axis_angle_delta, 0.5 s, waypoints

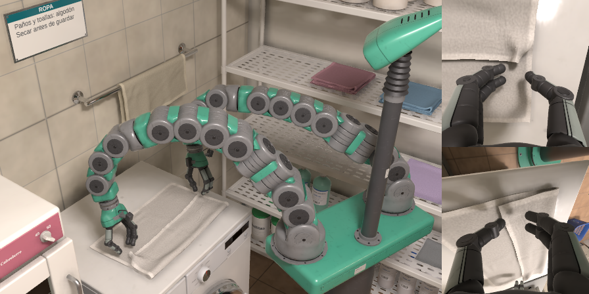R 445 352 904, -27 5 -96, -92 -29 24, 32, tips 0 -26 145, 12 24 146, -12 24 146. L 330 706 896, -26 -10 -96, -36 93 0, 32, tips 0 25 146, 12 -24 147, -12 -24 147. Camera -899 1139 2051, 71 -46 -53, -55 -84 0

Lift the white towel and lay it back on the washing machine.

right position: 1.4 0.8 3.7; rotation: -0.07 -0.58 -0.82 27.3; gripper: 3.2; thumb: 0.0 0.0 0.0; index: 0.0 0.0 0.0; middle: 0.0 0.1 0.0
left position: 1.7 0.4 4.2; rotation: 0.39 -0.92 0.00 9.9; gripper: 3.2; thumb: 0.0 0.0 0.0; index: 0.0 0.0 0.1; middle: 0.0 0.0 0.0
